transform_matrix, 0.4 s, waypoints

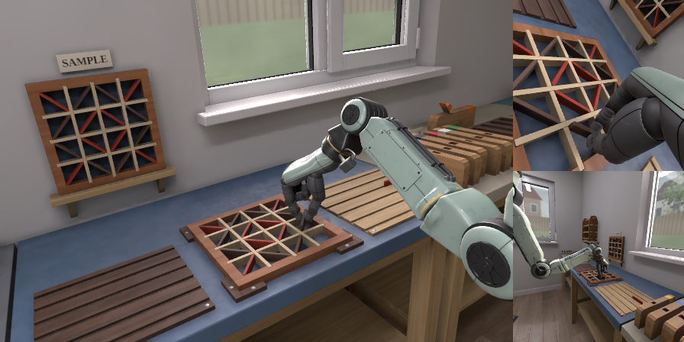R 519 -346 38, 2 -7 -100, 100 -4 2, 0, tips 19 45 148, 22 66 150, 8 54 76, -13 52 68. Base. Camera 318 378 449, 36 -86 -37, -93 -36 -9
matrix: 0.040 0.999 0.020 0.519 0.997 -0.039 -0.071 -0.346 -0.070 0.023 -0.997 0.038; gripper: 0.000; thumb: 0.019 0.045 0.148; index: 0.022 0.066 0.150; middle: 0.008 0.054 0.076; ring: -0.013 0.052 0.068
base: 0.000 0.000 0.000

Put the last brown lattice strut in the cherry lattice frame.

matrix: 0.040 0.999 0.009 0.519 0.999 -0.040 0.008 -0.348 0.008 0.008 -1.000 0.023; thumb: 0.021 0.055 0.145; index: 0.024 0.054 0.146; middle: 0.008 0.053 0.076
